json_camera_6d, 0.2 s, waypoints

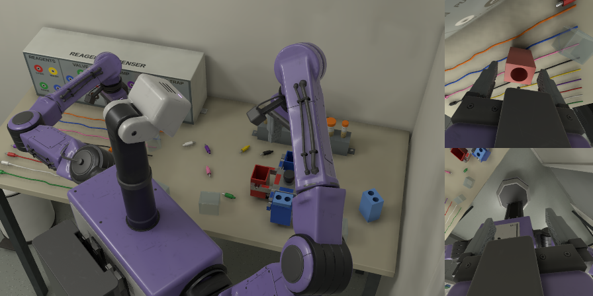R 139 3 1171, 2 69 73, 63 56 -55, 94. L -341 -104 1938, 2 69 72, 62 56 -55, 75. Base. Camera 1414, -2 -69 -72
{"right": {"position": [0.139, 0.003, 1.171], "rotation": [0.780, -0.466, 0.419, 0.626, 0.556, -0.547], "gripper": 0.094}, "left": {"position": [-0.341, -0.104, 1.938], "rotation": [0.788, -0.455, 0.415, 0.616, 0.561, -0.553], "gripper": 0.075}, "base": [0.000, 0.000, 0.000]}

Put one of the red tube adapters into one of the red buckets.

{"right": {"position": [0.139, 0.003, 1.171], "rotation": [0.780, -0.466, 0.419, 0.626, 0.556, -0.547], "gripper": 0.094}, "left": {"position": [-0.341, -0.104, 1.938], "rotation": [0.782, -0.466, 0.413, 0.622, 0.557, -0.550], "gripper": 0.040}, "base": [0.000, 0.000, 0.001]}
